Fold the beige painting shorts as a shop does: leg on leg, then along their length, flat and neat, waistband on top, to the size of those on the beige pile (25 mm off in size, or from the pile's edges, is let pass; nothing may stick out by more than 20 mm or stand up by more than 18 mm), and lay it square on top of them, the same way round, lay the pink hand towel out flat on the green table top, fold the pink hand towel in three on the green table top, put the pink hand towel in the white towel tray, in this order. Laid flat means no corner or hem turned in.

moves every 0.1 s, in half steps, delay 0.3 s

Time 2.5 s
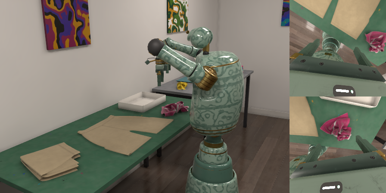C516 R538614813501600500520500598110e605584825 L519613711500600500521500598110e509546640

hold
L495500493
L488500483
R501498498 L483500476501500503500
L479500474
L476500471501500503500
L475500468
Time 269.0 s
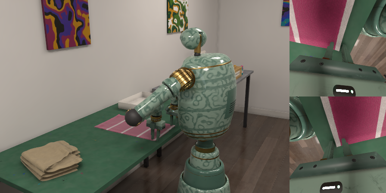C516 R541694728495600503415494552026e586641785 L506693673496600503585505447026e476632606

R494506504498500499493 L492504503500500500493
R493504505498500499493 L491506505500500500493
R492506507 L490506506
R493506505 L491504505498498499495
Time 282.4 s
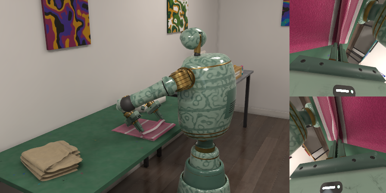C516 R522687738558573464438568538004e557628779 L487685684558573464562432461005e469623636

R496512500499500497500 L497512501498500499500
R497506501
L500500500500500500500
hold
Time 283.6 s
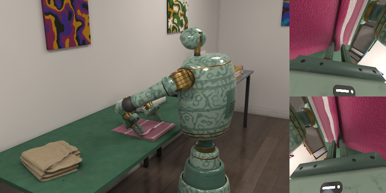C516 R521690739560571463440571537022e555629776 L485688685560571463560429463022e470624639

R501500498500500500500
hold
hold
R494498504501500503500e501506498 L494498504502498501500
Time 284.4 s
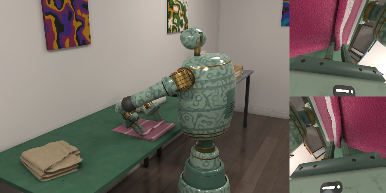C516 R521689739560571463439570537022e555629776 L485687685560571464561430463022e470624639

R472498517507502512500 L472498517507500512500
R468498520508500515500 L467496522510500516500
R464498520511500519500 L463496522511500519500
R465496521511500519500 L464496520511500519500
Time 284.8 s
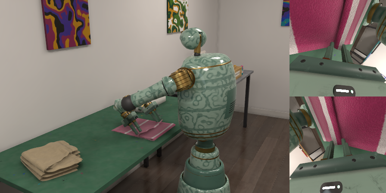C516 R516689742554577466434564540025e554629776 L481687688555576467565435460025e470623639

R468492520511500519505 L468496520511500519505
R471488519511500519500 L472490517511500519500
R474484517512500517504 L475484515511500519508
R479480512510500516500 L481480513510500516500
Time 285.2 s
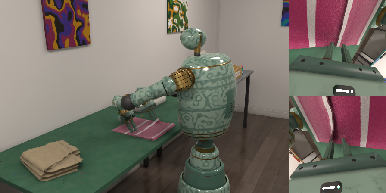C516 R508688747544585472427552545025e553627776 L473686693545585473573448456025e469621640

R484478510508500515500 L484478510509500513500
R488478507507500512500 L488478507507500512500
R490480506506500510503 L490480506506500510503
R494484504505500507500 L491484505505500507500e499500493
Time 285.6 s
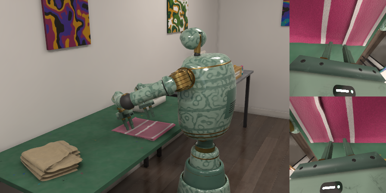C516 R502685750532592480421538548033e554626778 L467683696533592480579462452033e468620638

R495486502504500506500 L494486504504500506500
R497492501
hold
hold
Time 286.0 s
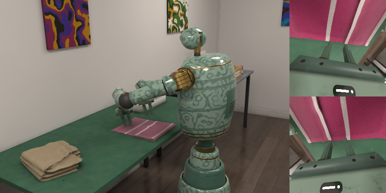C516 R500681752525596485419529550036e555624780 L464679698526596485582471450036e467618636

R490502506503500504500 L490504506503500504500
R478508514505500507500 L479508512505500509500
R468514520506500510500 L468514520506502512500
R459516525508500515503 L458518527507502512503
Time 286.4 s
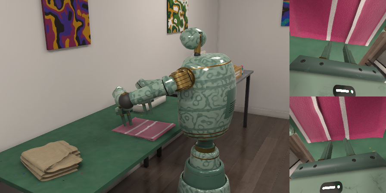C516 R499680752523596485418528550036e555623781 L464678698524596486582472450036e467618635

R450520531509500518500 L452520530510500516500
R444522533511500519500 L447522532511500519500
R448520530512500517500 L450522531509500518500
R454518527510500516500 L455518529510500516500
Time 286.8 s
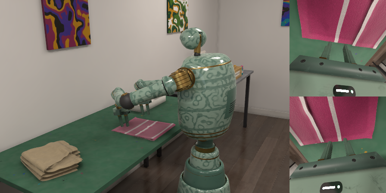C516 R492683757516598490416519551039e553625778 L457681703517598490583480448039e468620639

R463514522509500513500 L465514523509500513500
R474510517506500510500 L473510516506500512500
R485504508 L485504508
hold
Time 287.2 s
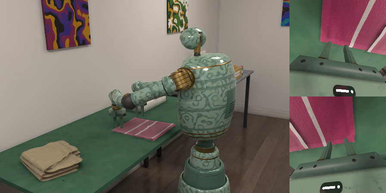C516 R481688763504600497415505552039e550626773 L446686710505600497585494448039e470622644

hold
hold
hold
hold
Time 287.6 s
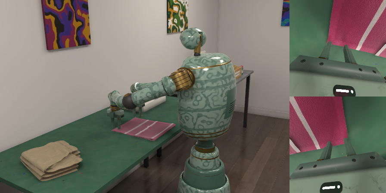C516 R477689766500600500415500552039e548626772 L442688712500600500585500448039e471622646

R503508504 L501508503
R505516504 L501516507
R503520504 L500520509
R502518505 L501518507
R501510503 L503510504
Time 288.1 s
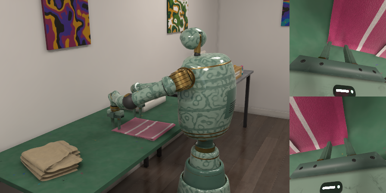C516 R477691766500600500415500552039e548626772 L442689712500600500585500448039e471622646

hold
hold
hold
hold
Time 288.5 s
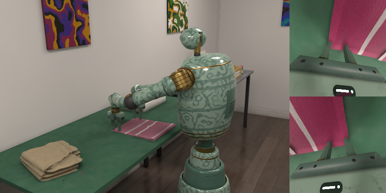C516 R477694767500600500415500552039e549627771 L442692714500600500585500448039e473624649

R502500501500502500500 L501500498
R502504501 L501502498
R501506498 L500504500
R501506498 L500506500
R501506498 L500506500
R501506498 L500506500
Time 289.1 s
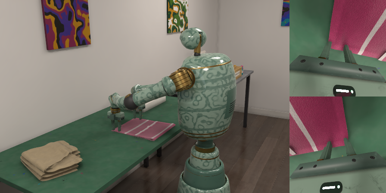C516 R478694767500600500415500553039e549627771 L442692714500600500585500448039e473624649

hold
hold
R501506498500500500496 L503506499500500500495
R504506497 L504506497
R506506496500500500494 L506504496500500500490
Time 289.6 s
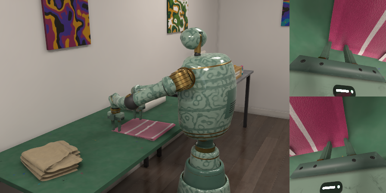C516 R477694767500600500415500553039e548627770 L442693714500600500585500448039e473624649

R506506496 L506506496
R506506496500500500495 L506506496500500500495
R509506495 L507506495
R509506495498500499495 L507506495501500498495
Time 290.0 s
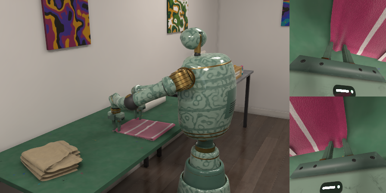C516 R478694767500600500415499553029e549628771 L443693713500600500585500448029e473624648

R508506497 L507506495
R508508497500500500495 L506506496498500499495
R508506497 L507506495
R509506495501500498493 L509506495500500500493
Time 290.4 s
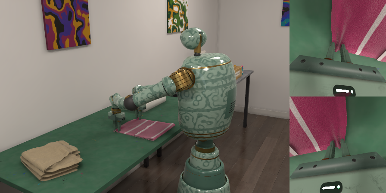C516 R479694766499600500415499553019e550628772 L444693713500600501585501448019e472625647

R509506495499500497493 L510506494500500500493
R509506495 L510506494
L506506496
hold
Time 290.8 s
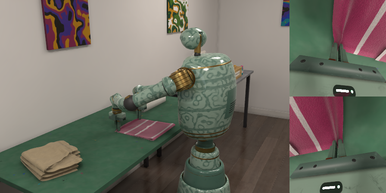C516 R480694765499600500415499553006e551629773 L445693712500600501585501448006e472625645

hold
R504500500 L504500497
R505492498 L506492496
R506486496 L507486495498502499500
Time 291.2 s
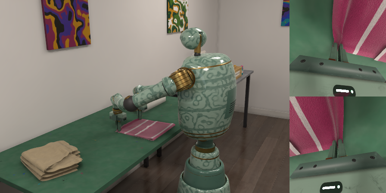C516 R481694765499600500415500553006e552629773 L446693712499600501585501448006e472625644

R506482496500498500500 L507482495
R506482496 L509482495
R506484496 L509484495
R509484495502500501500 L509484495502500501500
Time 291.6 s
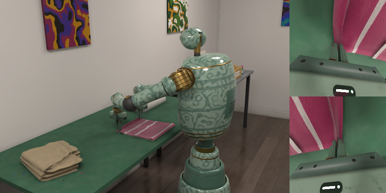C516 R482692764500600500415500553006e553629774 L447691711500600500585500447005e471625643

R510482494503500504500 L510482494503500504500
R512480493505500504500 L515482492502500505500
R518482491504500506500 L519482489504500506500
R522482486504500506500 L521480488505500504500
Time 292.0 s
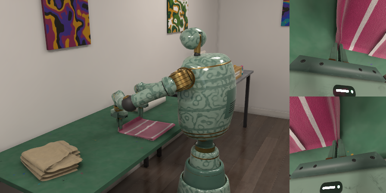C516 R483689763499600501415499552006e554628776 L449687710499600501585501447005e470624641

R525480485504500506500 L523480484504500506500
R527480484504500506500 L526482483504500506500
R529482481504500506500 L528482483504500506500
R531484482504500506500 L529482481505500507500
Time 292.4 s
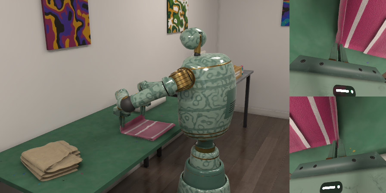C516 R487684761494600504415493552006e558628780 L453683707495600503585506447005e469623635

R531484482505500507500 L530484479505500509500
R532484480506500510500 L532486480505500509500
R535484479506500510500 L535484479506500510500
R536486480505500509500 L537484478506500510500
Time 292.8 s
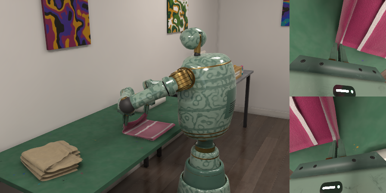C516 R494681757489599507415486552006e564628784 L459679703488599507584514448005e468622627

R537486478505500509500 L535486477506500510500
R538490476506500510500 L535490477506500510500
R538492476506500510500 L538492476505500509500
R537496478506500510500 L538494476505500509500
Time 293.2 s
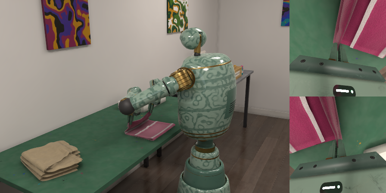C516 R501677753481597512417477551006e569628788 L466675698481597512583523449005e468622620

R537500478505500507500 L536500475505500509500
R537504478505500507500 L535504477505500509500
R535508477504500506500 L535508477504502506500
R535514477504500506500 L535512477504502506500
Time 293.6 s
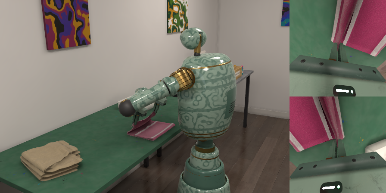C516 R510676747473595517419469549005e574629789 L475674693474595516581531450005e469622615

R533514478504500506500 L533514478504500506500
R531514482504500506500 L532514480504500506500
R528516483504500506500 L528514483504500506500
R526516483503500504500 L526514483
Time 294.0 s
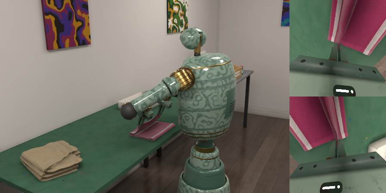C516 R518678742468593519421463548005e578632789 L482676688469593520579537451005e471625610

R523514484504500502500 L523514484501500503500
R522514486 L520514485
R519516487 L519516487
R519516489 L519516489
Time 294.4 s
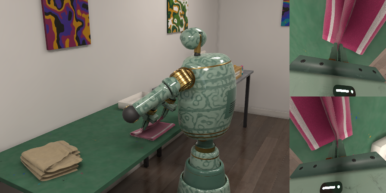C516 R524681739465591522422459547005e582636787 L488679684465591522578541452005e473628608

R516514490 L516516490
R515516492 L516514490
R512514493 L513514491
R512512494 L511514492
